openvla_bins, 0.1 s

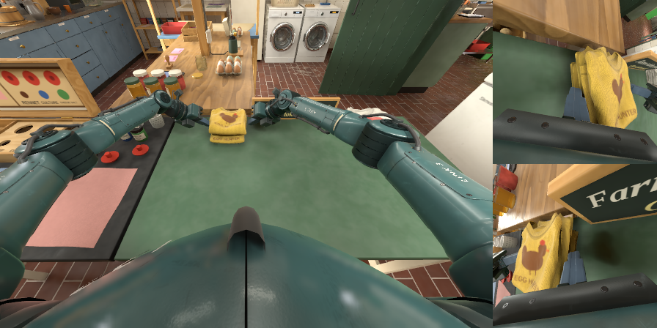R 21 -181 709, -58 13 81, 82 11 57, 0. L -167 -174 708, 57 14 81, 82 -10 -56, 0. Base. Head 0 50. Camera 464, 0 -64 -77

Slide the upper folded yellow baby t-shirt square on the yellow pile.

128 128 128 128 128 128 0 128 128 128 128 128 128 1 128 128 128 128 128
